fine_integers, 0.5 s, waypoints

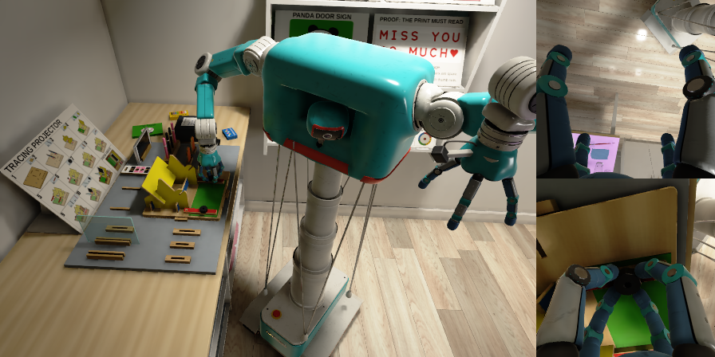R 182 -390 57, 0 1 -100, 35 94 1, 27, tips 0 -19 123, 22 0 123, 0 21 123, -17 0 123. L 265 390 464, 0 0 -100, 0 -100 0, 126, tips 0 73 123, 73 0 123, 0 -73 123, -73 0 123. Base. Camera 829 377 862, -61 -47 -63, -62 78 2
18237,-39009,5664,-5618,-30886,-105,2696,0,-1910,12331,2196,0,12293,0,2126,12297,-1676,0,12348,26485,39028,46385,-31415,-5,22,12610,0,7273,12312,7280,0,12308,0,-7279,12309,-7278,0,12309,0,0,0

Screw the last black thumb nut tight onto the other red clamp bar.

18113,-39081,5589,-20932,-23294,67,634,0,-97,11410,-59,0,11173,0,-78,11128,500,0,11009,26499,39037,46382,-31413,-12,7,12610,0,7273,12311,7281,0,12308,0,-7279,12308,-7279,0,12309,-2,-9,1
